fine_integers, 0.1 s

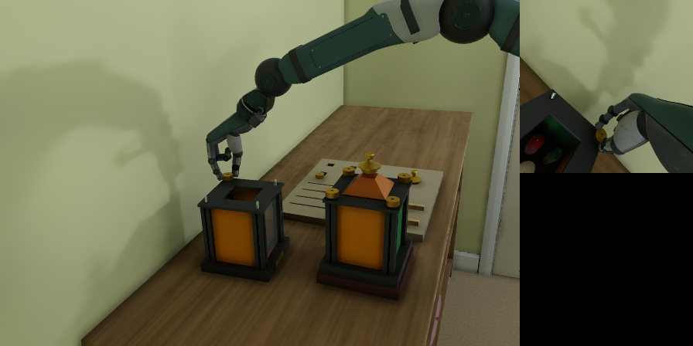R 640 -505 955, 0 0 -100, 74 -67 0, 2, tips 4 34 125, 27 58 126, 7 44 70. Base. Camera 910 433 1353, -32 -87 -38, -93 37 -6
63999,-50492,95476,28726,12718,23,218,405,3365,12490,2733,5775,12599,688,4392,7021,0,0,0

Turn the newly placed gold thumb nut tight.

63994,-50449,95476,28727,12746,39,0,1803,4614,12037,2105,4468,12015,688,4386,6937,4,0,2
